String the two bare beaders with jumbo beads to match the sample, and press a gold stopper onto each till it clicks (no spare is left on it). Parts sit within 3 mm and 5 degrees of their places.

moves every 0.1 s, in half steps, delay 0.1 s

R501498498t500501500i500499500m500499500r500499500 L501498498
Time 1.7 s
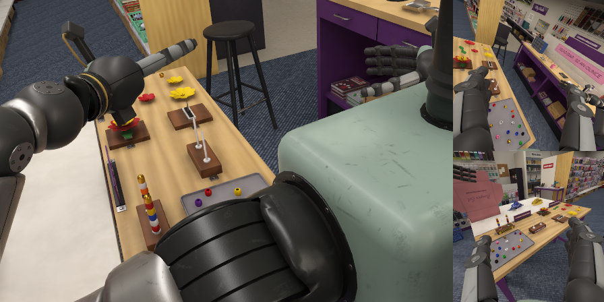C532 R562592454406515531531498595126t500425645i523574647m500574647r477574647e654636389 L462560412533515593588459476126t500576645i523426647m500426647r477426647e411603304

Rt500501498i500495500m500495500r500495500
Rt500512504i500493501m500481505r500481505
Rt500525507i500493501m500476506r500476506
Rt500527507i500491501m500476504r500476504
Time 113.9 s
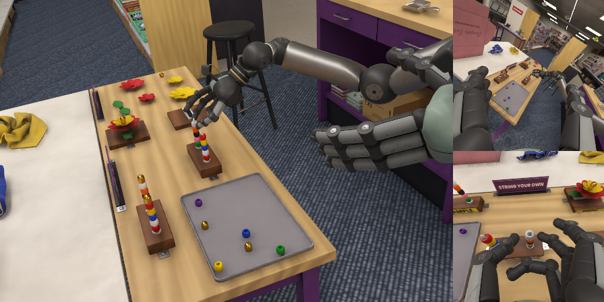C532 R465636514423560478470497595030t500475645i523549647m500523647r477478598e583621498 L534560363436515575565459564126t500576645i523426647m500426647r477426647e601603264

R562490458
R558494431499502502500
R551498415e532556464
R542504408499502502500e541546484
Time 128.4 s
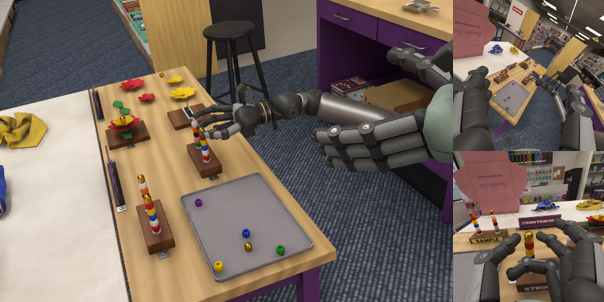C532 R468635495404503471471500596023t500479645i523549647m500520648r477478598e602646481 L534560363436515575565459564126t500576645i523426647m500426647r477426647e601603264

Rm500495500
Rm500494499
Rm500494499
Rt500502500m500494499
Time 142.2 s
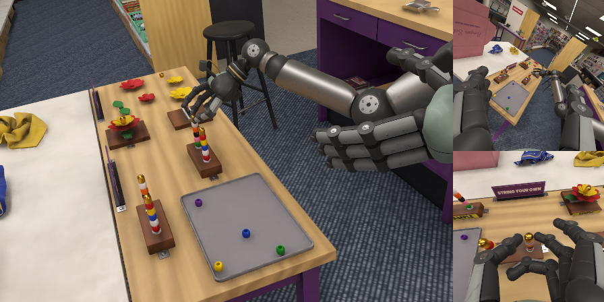C532 R461633514422559480473497596021t500480643i523549647m500518647r477478598e569619464 L534560363436515575565459564126t500576645i523426647m500426647r477426647e601603264

Rm500504500
hold
hold
R502494501498500506500
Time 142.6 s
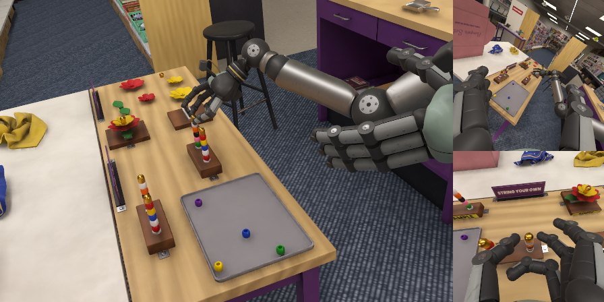C532 R461633514422559480473497596029t500476644i523549647m500522647r477478598e569619464 L534560363436515575565459564126t500576645i523426647m500426647r477426647e601603264

R503488503497500513500
R504486501494500521500
R503484503491500526500
R502486507490502531500
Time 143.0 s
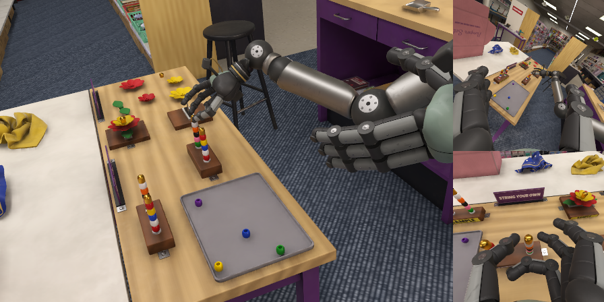C532 R461631514416549478473498596029t500476644i523549647m500523647r477478598e567617460 L534560363436515575565459564126t500576645i523426647m500426647r477426647e601603264

R501490511489502532500
R499494514488502534500
R497498516489500535500
R499500517491500534500
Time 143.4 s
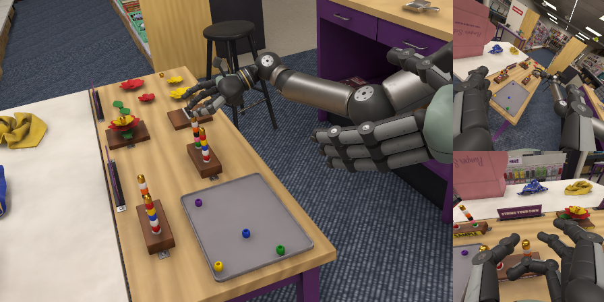C532 R460629516406525476475499597029t500476644i523549647m500523647r477478598e564612460 L534560363436515575565459564126t500576645i523426647m500426647r477426647e601603264

R499500517492502529500
R500500516494502521500
R501502511494500513500
R501500506497500507500
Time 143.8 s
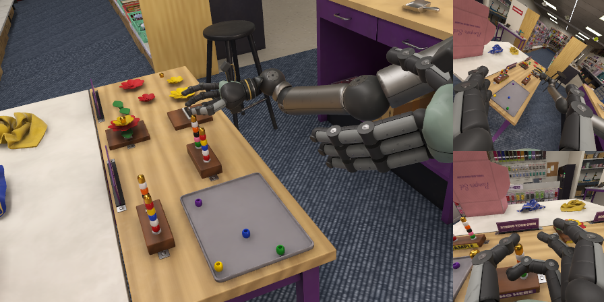C532 R459629520403505476476499597029t500476644i523549647m500523647r477478598e564610467 L534560363436515575565459564126t500576645i523426647m500426647r477426647e601603264

hold
hold
hold
R503504500
R502508501
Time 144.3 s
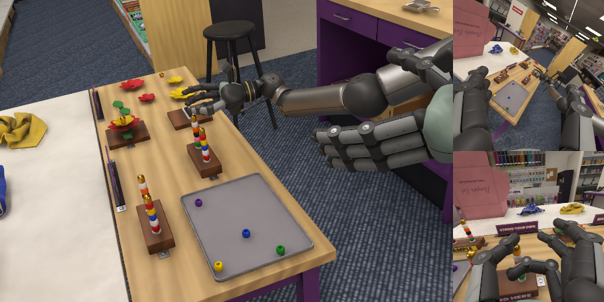C532 R459629520403503476476500597029t500476644i523549647m500523647r477478598e565611467 L534560363436515575565459564126t500576645i523426647m500426647r477426647e601603264

R502512501
R502512501
R504514501t500499501
R504520501
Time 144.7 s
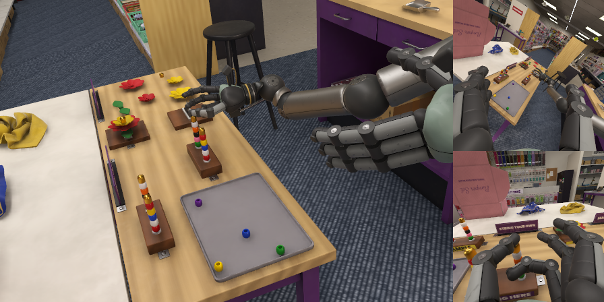C532 R459631520403503476476500597029t500476644i523549647m500523647r477478598e565612468 L534560362436515575565459564126t500576645i523426647m500426647r477426647e601603264

R502528501
R502536501
R503542500
R503546500
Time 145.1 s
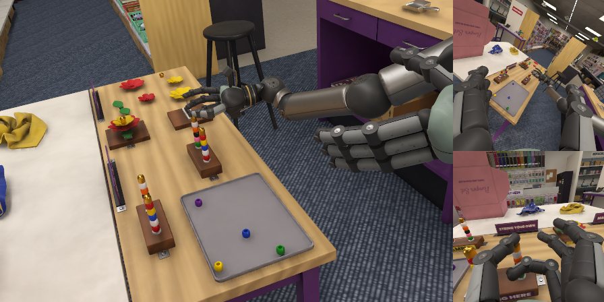C532 R459631520403501476476500597029t500476645i523549647m500523647r477478598e566613470 L535560362436515575565459563126t500576645i523426647m500426647r477426647e601603264

hold
R502546501
hold
hold
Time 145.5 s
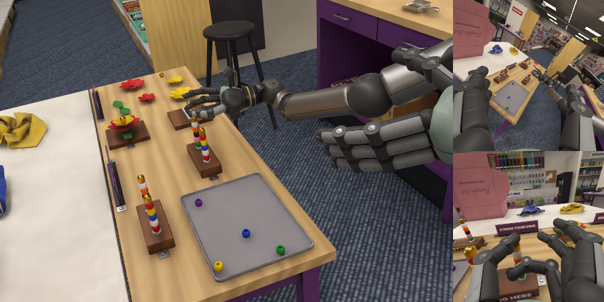C532 R459631520403501476476501597029t500476645i523549647m500523647r477478598e566613471 L535560362436515575565459563126t500576645i523426647m500426647r477426647e601603264

R503528500
R503512500
R505494491t500499500
R511482480
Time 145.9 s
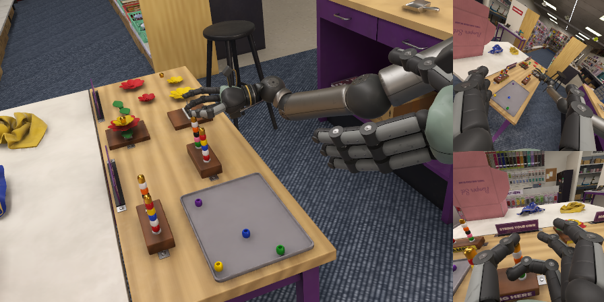C532 R459631520403503476476502597029t500477645i523549647m500523647r477478598e565612468 L533560363436515575565459564126t500576645i523426647m500426647r477426647e601603264

R516490471
R517506470
R514524480
R507528495
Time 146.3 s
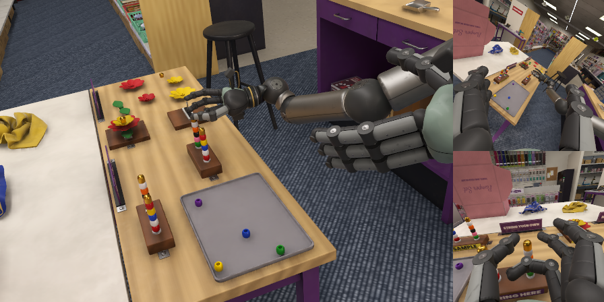C532 R461633514403503476476500597030t500476645i523549647m500523647r477478598e565612462 L534560362436515575565459564126t500576645i523426647m500426647r477426647e601603264

R502520501
hold
hold
hold
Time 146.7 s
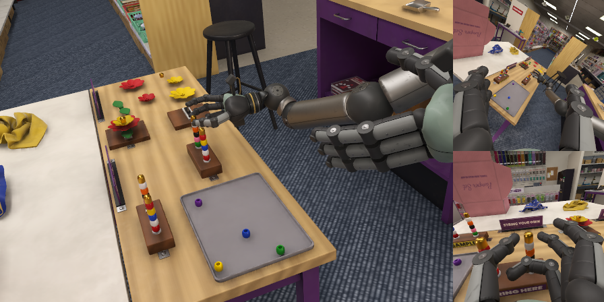C532 R461635514403503476476500597030t500476645i523549647m500523647r477478598e566614463 L534560363436515575565459564126t500576645i523426647m500426647r477426647e601603264

hold
hold
Rt500506501m500497501
hold
Rt500507500m500497501
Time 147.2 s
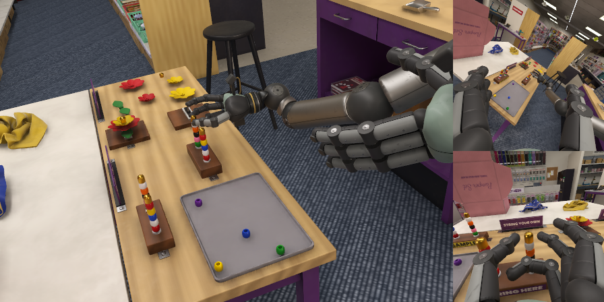C532 R461635514403503476476500597025t500479646i523549647m500521648r477478598e566614463 L534560363436515575565459564126t500576645i523426647m500426647r477426647e601603264

Rt500507499m500495500
Rm500495500
Rm500494500
Rm500494499
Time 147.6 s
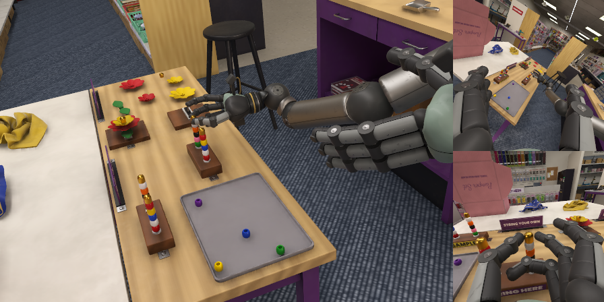C532 R461635514403503476476500597015t500484645i523549647m500516648r477478598e566614463 L534560363436515575565459564126t500576645i523426647m500426647r477426647e601603264

Rt500502500m500494499
Rt500503500m500492498
Rt500504500
Rt500505499
Rt500506498
Rt500507497m500493497
R503494500t500507496
R503490503
hold
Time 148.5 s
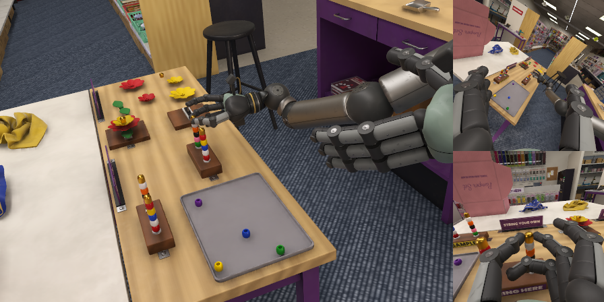C532 R461635514403504476476500597012t500486645i523549647m500515648r477478598e565613462 L534560363436515575565459564126t500576645i523426647m500426647r477426647e601603264

R503492503
hold
hold
R504494501t500494500m500503500
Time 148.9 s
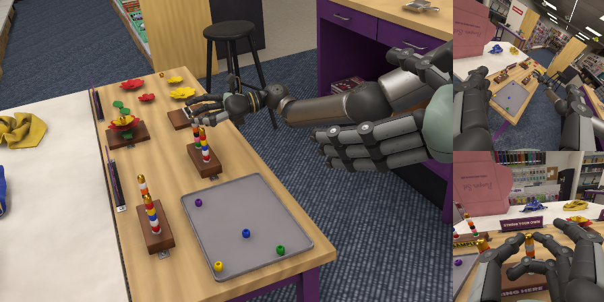C532 R461634514403503476476500597011t500486644i523549647m500514648r477478598e565613462 L534560363436515575565459564126t500576645i523426647m500426647r477426647e601603264

Rt500495499
Rt500496498m500503499
Rt500494500m500503500
Rt500494501m500504500
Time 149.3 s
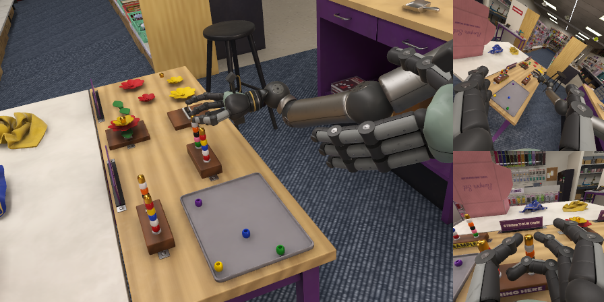C532 R461634514403503476476500597019t500481643i523549647m500517647r477478598e565613462 L534560363436515575565459564126t500576645i523426647m500426647r477426647e601603264

Rm500504500
Rm500504500
hold
hold
R519496505
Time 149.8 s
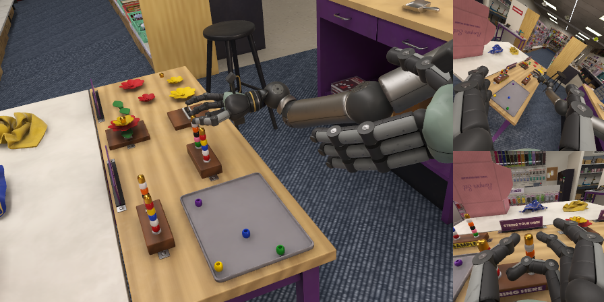C532 R461634514403503476476500597028t500476645i523549647m500522647r477478598e565613462 L534560363436515575565459564126t500576645i523426647m500426647r477426647e601603264

R536494509
R558488514
R575482519501500496500e482462503
R584478524505502484500e469430493
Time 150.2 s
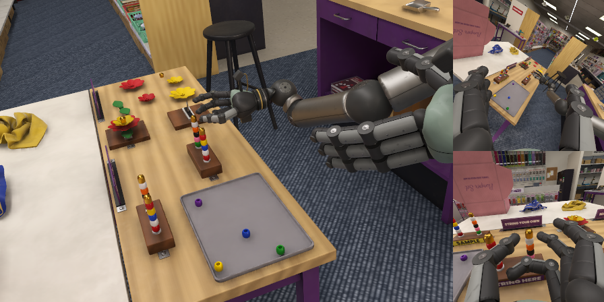C532 R470633516403504477477500597028t500476645i523549647m500522647r477478598e563609462 L534560363436515575565459564126t500576645i523426647m500426647r477426647e601603264

R588472522509504474500e465412479
R584472517508504471500e473424470
R579472517507504472500e487452469
R560478515505502481500e494474479
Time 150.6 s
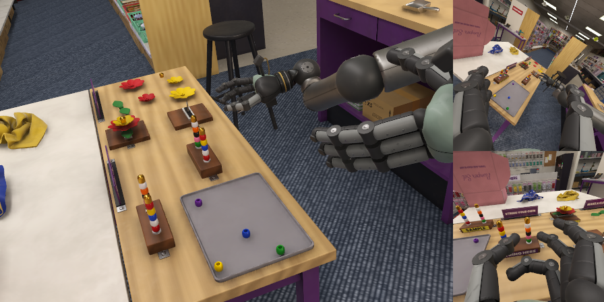C532 R488629520405523481480499598028t500476645i523549647m500522647r477478598e557592456 L534560363436515575565459564126t500576645i523426647m500426647r477426647e601603264

R542484511503502487500e496486492
R522492508e498496499
Re500504500
hold
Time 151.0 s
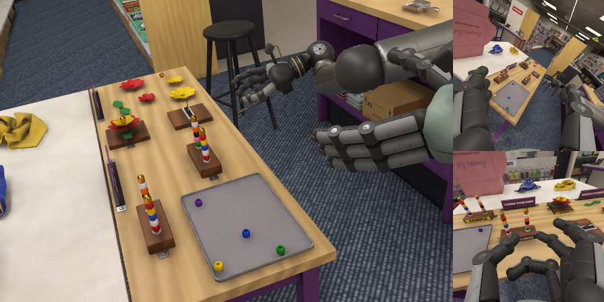C532 R495627522406531482481498598028t500476645i523549647m500522647r477478598e557589455 L534560363436515575565459564126t500576645i523426647m500426647r477426647e601603264

hold
hold
hold
hold
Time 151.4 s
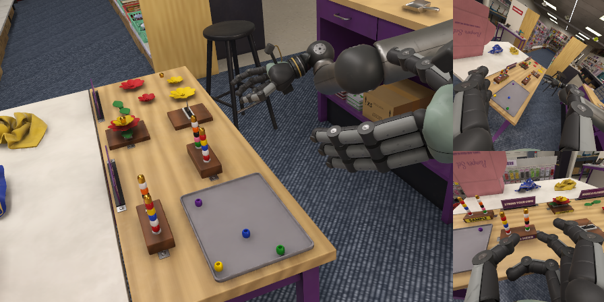C532 R495627522407531482481498598028t500476645i523549647m500522647r477478598e557589455 L534560363436515575565459564126t500576645i523426647m500426647r477426647e601603264

hold
hold
hold
hold
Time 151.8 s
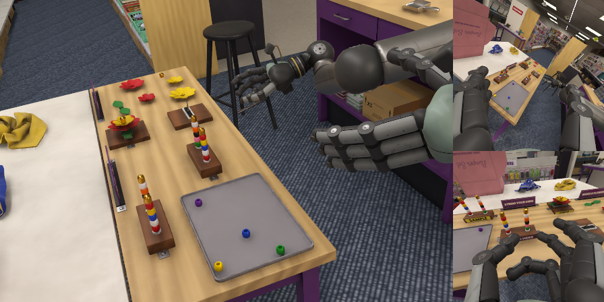C532 R495627522406531482481498598028t500476645i523549647m500522647r477478598e557589455 L534560363436515575565459564126t500576645i523426647m500426647r477426647e601603264

done
